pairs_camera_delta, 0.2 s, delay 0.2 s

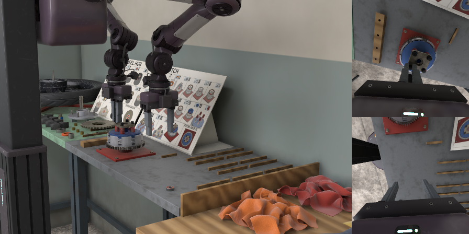R -50 40 1609, 0 98 22, 84 -12 53, 66. L -204 6 1806, -1 98 20, 70 15 -69, 9. Base. Camera 508, 0 -98 -21

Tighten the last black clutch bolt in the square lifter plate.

R: position x=+0 y=+0 z=+0 rotation rx=+0.0 ry=+0.0 rz=+0.0 | L: position x=-2 y=+1 z=-1 rotation rx=-0.5 ry=+52.5 rz=+11.1 grip=-9 | base forward=+0 left=+0 turn_left=+0.0
